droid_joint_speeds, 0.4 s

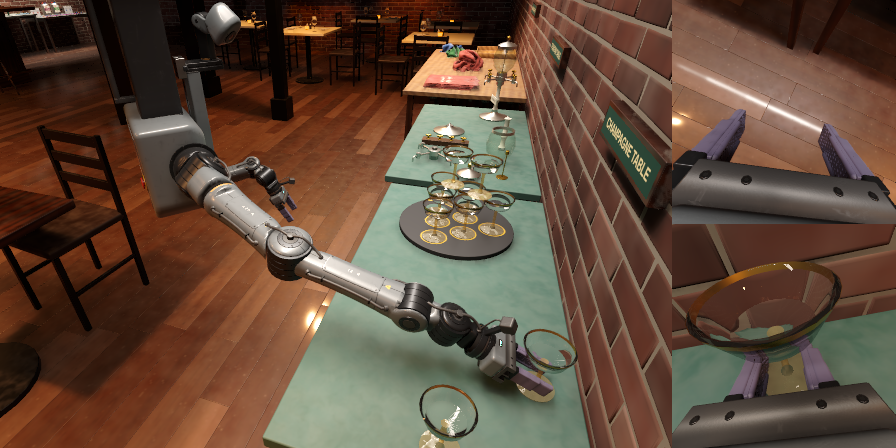R joints 43 72 -42 31 -12 -4 -98, 490 -978 771, 61 -69 -39, -75 -66 0, 42. L joints -1 25 0 104 -66 -50 -136, 469 254 530, 42 -25 -87, -54 -84 -2, 94. Torso joints 171. Base. Camera -103 -1234 1450, 40 75 -53, 88 -48 -1

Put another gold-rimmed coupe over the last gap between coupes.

[0.00, 0.00, 0.00, 0.00, 0.00, 0.00, 0.00, 1.00, 0.00, 0.00, 0.00, 0.00, 0.00, 0.00, 0.00, 0.00, 0.000, 0.000, 0.000, 0.000]
